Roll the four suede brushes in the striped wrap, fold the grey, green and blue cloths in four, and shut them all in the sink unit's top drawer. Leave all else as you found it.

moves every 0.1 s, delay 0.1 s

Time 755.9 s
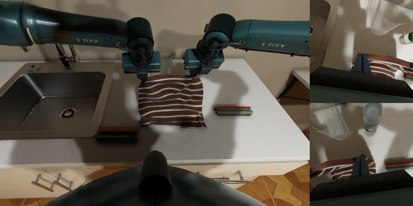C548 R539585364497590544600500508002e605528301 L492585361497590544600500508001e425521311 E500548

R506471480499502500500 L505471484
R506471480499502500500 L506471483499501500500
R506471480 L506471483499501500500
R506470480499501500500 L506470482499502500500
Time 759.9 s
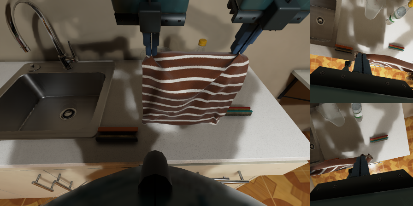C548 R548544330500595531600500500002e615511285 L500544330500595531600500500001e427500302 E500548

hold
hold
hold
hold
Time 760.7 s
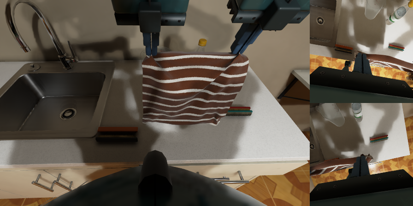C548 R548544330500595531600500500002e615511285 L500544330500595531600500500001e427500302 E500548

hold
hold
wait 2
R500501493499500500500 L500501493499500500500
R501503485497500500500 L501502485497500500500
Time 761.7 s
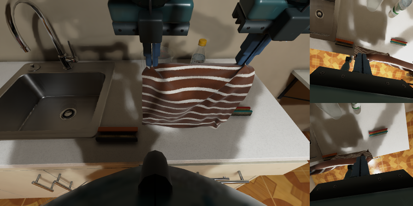C548 R548546319500597524600500501002e618511283 L501546319500597524600500501001e427499302 E500548

R501507481495500500500e504499494 L501506481495500500500
R501507485496500500500 L501507484496500500500
R501508487496500500500 L501509486496500500500
R501510488496500500500 L501510488496500500500
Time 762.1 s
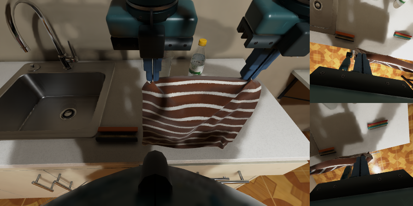C548 R549550311500599517600500501002e620512281 L502550311500599517600500501001e427500302 E500548

R501510490497500500500 L500510491497500500500
R500511492497501500500 L500511493498500500500
R500511497 L500511497
R500511501500500500500 L500511501
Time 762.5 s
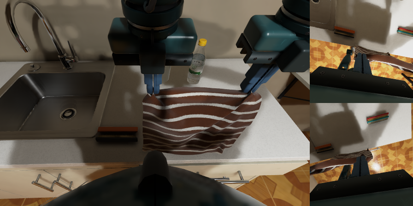C548 R549555308500599514600500500002e621514281 L502555308500599514600500501001e427502303 E500548

R500511506 L500511505
R500512509501500500500 L500511508501501500500
R500512512502500500500 L500512511502501500500
R500513513502500500500 L500513513502500500500
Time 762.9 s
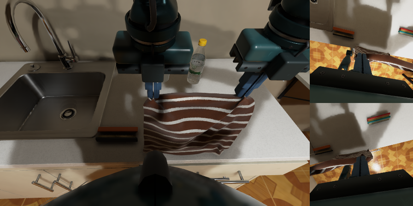C548 R549560312500599516600500500002e621516282 L502560312500599516600500500001e427505305 E500548

R500514513502500500500 L500514514502500500500
R500514514502500500500 L500515515502500500500
R501515517502500500500 L500515516502500500500
R501517519502500500500 L500516518502500500500e501506503
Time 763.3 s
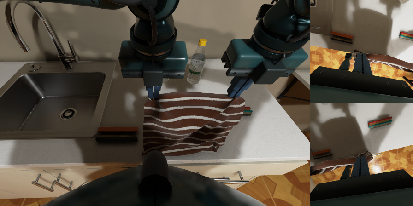C548 R549567319500598518600500500002e620519284 L502567319500598519600500500001e427508307 E500548

R500518520503500500500 L501518520502500500500
R500518521 L501518522502500500500
R500518522502500500500e496505507 L500519522502500500500
R500518523503500500500e496506507 L500518522503500499500
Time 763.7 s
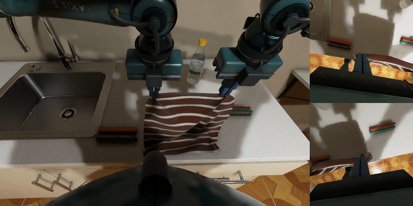C548 R549575329500598521600500500002e619522287 L502575329500598521600500500001e428512309 E500548

R500518522503500500500e496507507 L500518522
R500519521502500500500e497508507 L500518522502500500500
R501519521502500500500e496507507 L500519521502500500500
R501519521503500500500 L501520520503500500500
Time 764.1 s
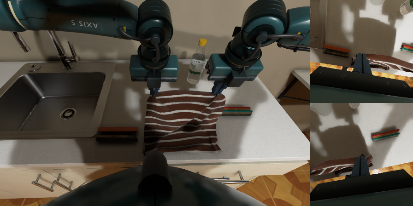C548 R549584338500597525600500501002e617526291 L502584338500597524600500501001e429517311 E500548

R500519521 L500520520503500500500
R500519520502500500500 L500519520
R500520520503500500500 L500520520502500500500
R500520520 L500520520503500500500
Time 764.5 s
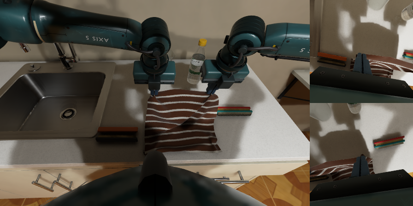C548 R549593347500596528600500501002e614530294 L502593347499596528600501501001e431523313 E500548

R501520520502501500500 L500519519503501500500
R500519519503500500500 L500519519
R500518518503500500500 L500519519502500499500
R500518518502500500500 L501518518503500499500
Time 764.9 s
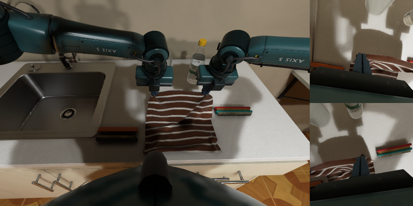C548 R549601356500595531600500500002e611534297 L501601356500595531600500500001e434529314 E500548

R500517517502500500500 L501516516
R501516516502500500500 L500516515502500500500
R500515515502500500500 L500516515502500500500
R500514514503500500500 L500514515502500500500
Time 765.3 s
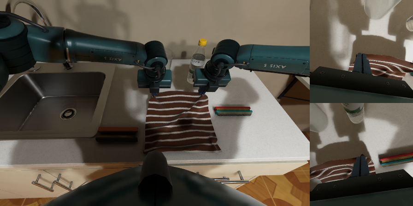C548 R549608362500594533600500501002e608538300 L501608362500594533600500500001e436534315 E500548

R500514514503500500500e495504504 L500514515503500500500
R500514514 L500514514
R501513513502500500500 L501513512502500500500
R500512512502500500500 L501512511502500500500
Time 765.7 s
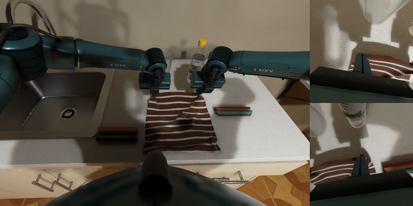C548 R549614368500593536600500501002e605541303 L502614368500593536600500500001e439538316 E500548

R500511511 L500511510
R500510509501500500500 L500510509
R500509508 L500509508
R501508507 L500509507
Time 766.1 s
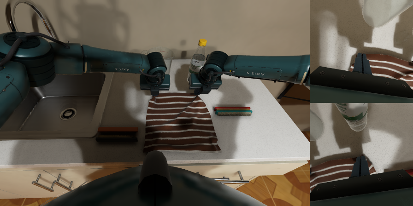C548 R549619373500593537600500501002e602544304 L502619372500593537600500500001e442542316 E500548

R500508506 L500507507
R499507505 L500507506
R500505504 L500506504
R500504503 L500504503501500500500
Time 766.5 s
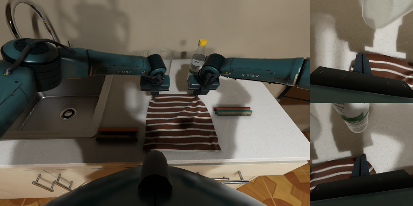C548 R549622375500593537600500501002e601545305 L501622375499593537600500500001e444545316 E500548

R500502502 L500502502
hold
R500500500
hold
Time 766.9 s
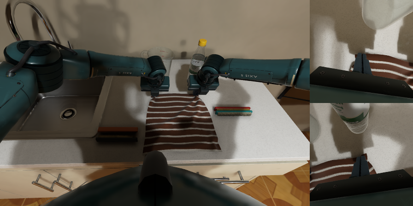C548 R549622375500593537600500501002e600546305 L501623375499593538600500501002e444545316 E500548

R500500500500500500505 L500500500500500500505
R501501500
R501503500 L499502500
R501504500 L499503500
R501504500500500500510 L499503500500500500510
R502503500500500500506 L498502500500500500506
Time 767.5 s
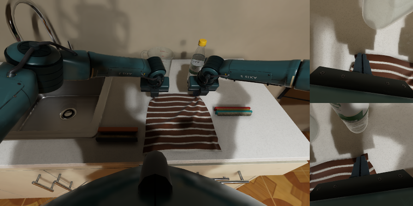C548 R549624375500593537600500501011e600547305 L501624375500593538600500500011e444546316 E500548

R502501500500500500509 L498501500500500500509
R502500500 L498500500
R503500500500501500520 L497500500499500500518
R503500500 L497500500
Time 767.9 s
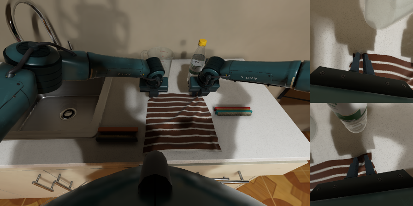C548 R551624375500593537600500500030e601547305 L500624376500593537600500501012e443546316 E500548

R503500500500500500504 L497500500500500500520
R503494499 L497495499
R503486498 L497487498500500500508
R503481496 L496482496
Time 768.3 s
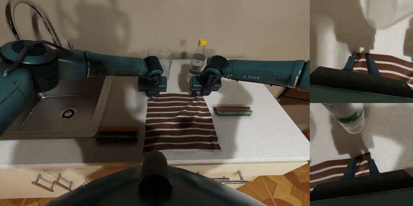C548 R552621375500593537600500500032e602545304 L499621375500593537600500500034e441544316 E500548

R504479495500500500504 L496480494500500500503e491484500
R505483494500499500500e505493498 L496483494500501500500e491484499
R505488494499497500500e509491494 L494488493500503501500
R507492493499494499500 L493491491499506501500
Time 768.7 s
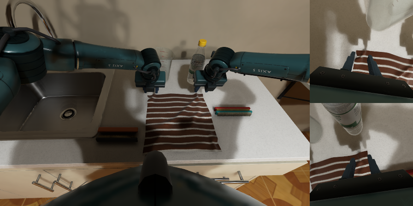C548 R554614372499593537600500502036e606541302 L497614372500593538600501498037e436538315 E500548

R509493494499492498500 L492492491498508501505
R511494493498490498500 L492492490498510501500
R511494493498487499504 L491493488498513502503
R511494492498486498500 L490494487498514502500
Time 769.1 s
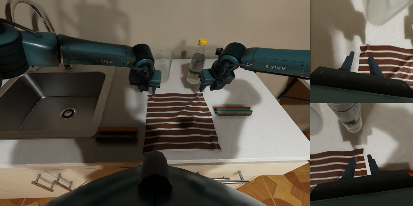C548 R558611369496594535598498518037e611539298 L493610367504594535598502483045e429534314 E500548

R512495492498484497504 L489495486497515503500
R513496492497483497500 L488496486497517503500
R514497492497483498500 L488496486497518503505
R514497492498483498500 L488496485497518503500
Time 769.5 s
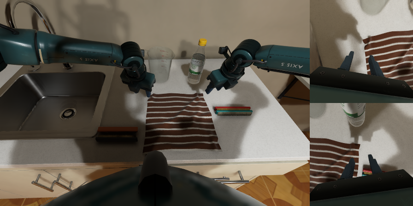C548 R564609366491595529590495542041e616538293 L488608361508595530591505458050e421532311 E500548

R513497491498482497500 L489497484497518503503
R513498491497481497503 L489498484497518502500
R513499492497482497500 L488498484497517502500
R511499492497484497500 L489498484497516503500
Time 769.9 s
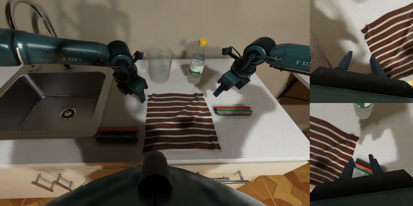C548 R570608362488597523575494566044e619538290 L483607354512597523575506435053e413531308 E500548

R511500492497484497500e504497495 L490499484497516503505e489495494
R511501492498484498500e504497495 L491501484497516502500
R511502492498484498503 L490503482497516502500
R510504491497484497500 L489504480497516503500
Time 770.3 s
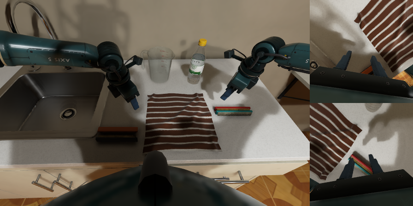C548 R575608358486598516556494583047e621538287 L479607346513598516556506418058e408530305 E500548

R510505491497483497500 L489505479497517503505
R510506492498482497500 L490506478497517502500
R511507491498482497500 L490508477497517503500
R510507491497483497500 L490508478497517503500
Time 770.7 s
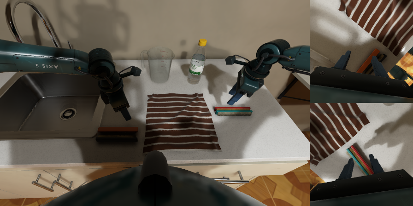C548 R579611355488599509531496595047e622539286 L474610337512599509533504406063e403531303 E500548

R509507492497484497503 L490507479497517502504
R508507493498486498500 L491507481498515502500
R508506493498487498500 L492507482498513502500
R507505494498489498500 L494506485498511502500
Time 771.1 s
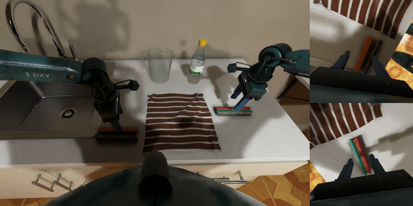C548 R584614351490599502507499600050e623540285 L470613327510599502508501400067e399533300 E500548

R505504496498491498500 L495504488498509502500
R504503498499494499500 L496502493499506501500
L498501497
hold
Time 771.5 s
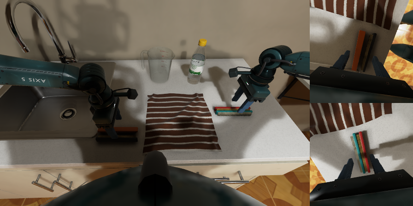C548 R585615350491600500500500600050e623540285 L469614324509600500500500400067e398533299 E500548

hold
hold
R499503500 L500504500
R499506500500500500497 L499507499500500500497
R499508500 L499510499e503501502
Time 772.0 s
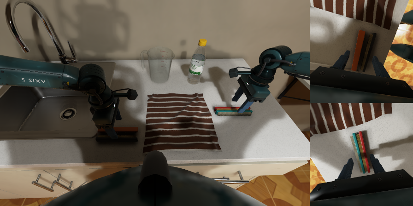C548 R585616350491600500500500600050e623541286 L469615324509600500500500400067e398534300 E500548

R499510500 L499511499
R499510500 L500510500
R500510500 L500511500
R500509500 L500509500
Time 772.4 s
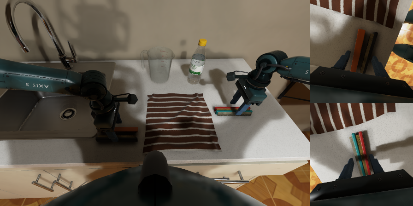C548 R584620350491600500500500600047e622542286 L468621324509600500500500400064e399535300 E500548

R500508500 L500507500
L500504500
R500501500
hold
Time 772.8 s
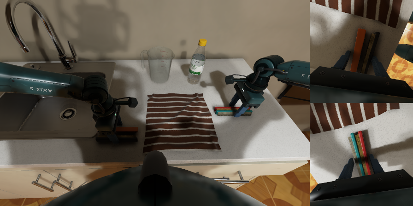C548 R584623350491600500500500600047e622543287 L468622324509600500500500400064e400536301 E500548

L500500500500500500497
L500500500500500500497
R500500500500500500496 L500500500500500500495
hold
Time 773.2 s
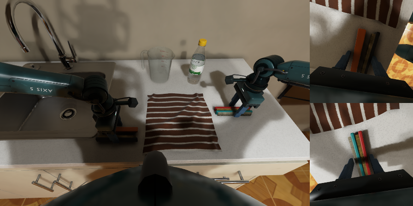C548 R584623350491600500500500600044e622543287 L468623324509600500500500400056e400536301 E500548

R500500500500500500495 L500500500500500500496
hold
L500500500500500500497
hold
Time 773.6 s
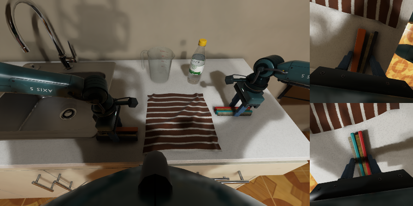C548 R584623350491600500500500600039e622543287 L468623324509600500500500400049e400536301 E500548

R500500500500500500496 L500500500500500500496
hold
L500500500500500500495
hold
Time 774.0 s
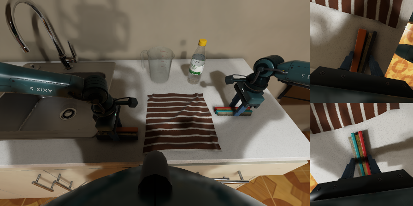C548 R584623350491600500500500600037e622543287 L468622324509600500500500400040e400536301 E500548

R500500500500500500496 L500500500500500500496
hold
L500500500500500500495
hold
R500500500500500500505
hold
L500500500500500500506
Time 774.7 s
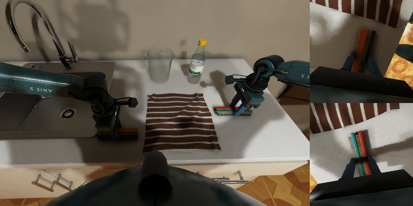C548 R584623350491600500500500600037e622543287 L468622324509600500500500400038e400536301 E500548

hold
hold
hold
hold
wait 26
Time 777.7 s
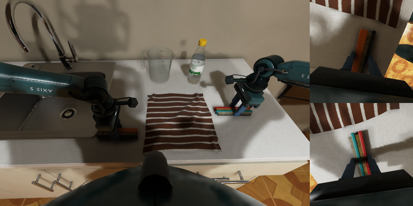C548 R584623350491600500500500600037e622543287 L468623324509600500500500400038e400536301 E500548

hold
hold
hold
hold
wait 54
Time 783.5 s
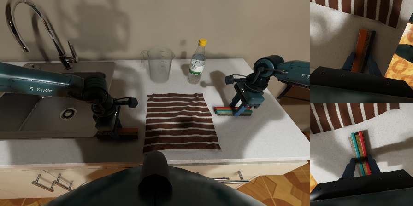C548 R584623350491600500500500600037e622543287 L468623324509600500500500400038e400536301 E500548

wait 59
R500496500 L500497500
R499492500 L500493500
R499488500 L500490500
R499486500e501491500 L500489500
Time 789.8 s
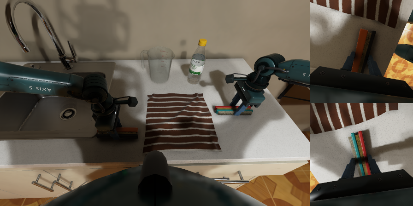C548 R584619350491600500500500600037e622542286 L468620324509600500500500400038e399535300 E500548

R498486500 L500489500
R495488499 L500490500
R488490498 L500491501
R477490497 L500491502
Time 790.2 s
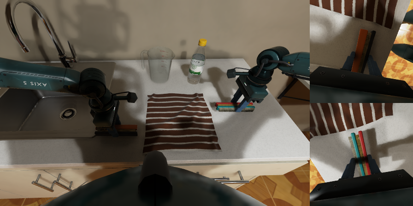C548 R582615350491600500500500600037e622539286 L468616324509600500500500400038e398533299 E500548

R466490495 L500491504
R457490493 L500492505
R453492492 L500493505
R453495492 L500494505
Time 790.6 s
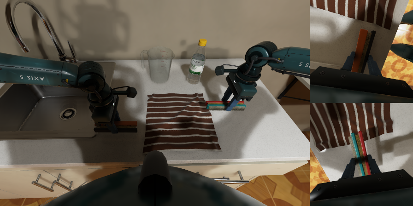C548 R564610347492600500500500600037e617538292 L468612326509600500500500400038e398531299 E500548

R457497493e483496517 L501494506
R461500494e480496518 L501494506
R462503495 L501494506e502497501
R462506494 L500494506e502496501
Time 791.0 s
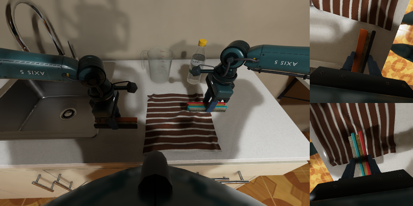C548 R548609344492600500500500600037e609535300 L469609328509600500500500400038e399530300 E500548

R463508494 L501494507e504494502
R467511495 L501495507e504497502
R474510497 L501495506e502498501
R481510497 L501497506e503500502
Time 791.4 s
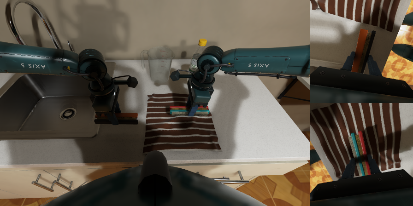C548 R532614342492600500500500600037e599538306 L469607331509600500500500400038e400529300 E500548

R489508498 L502498505e503500502
R495508500 L502499504e503500502
R499508500 L502499503e503500502
R499508500 L502499503e503500502
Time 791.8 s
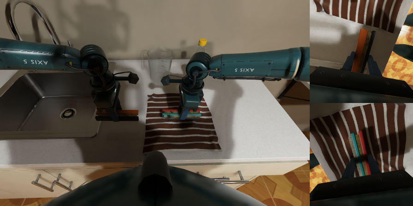C548 R528618341491600500500500600037e596540308 L470606333509600500500500400038e401529301 E500548

R499507500 L502499503e503501502
R500506500 L501499503
R500505500 L501500502
R499504500 L501500501
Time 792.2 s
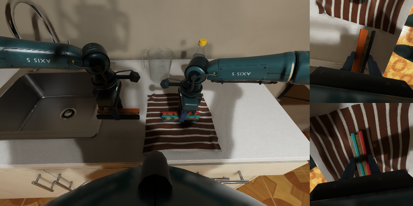C548 R528621341491600500500500600037e596541308 L470606334509600500500500400038e402529302 E500548

hold
hold
R500500500
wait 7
R500500500
hold
R500501500
hold
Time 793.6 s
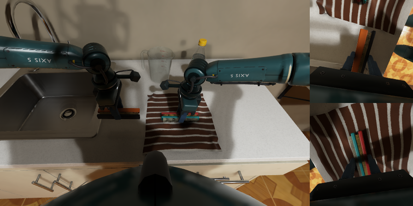C548 R528621341491600500500500600037e596542308 L470606335509600500500500400038e402529302 E500548

hold
hold
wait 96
R500500500500500500510
R500500500500500500508
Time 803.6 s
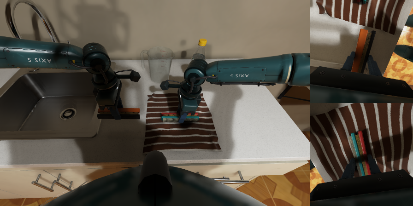C548 R528622341491600500500500600046e596542308 L470606335509600500500500400038e402529302 E500548

hold
hold
R500499500
R500496500
R501492500
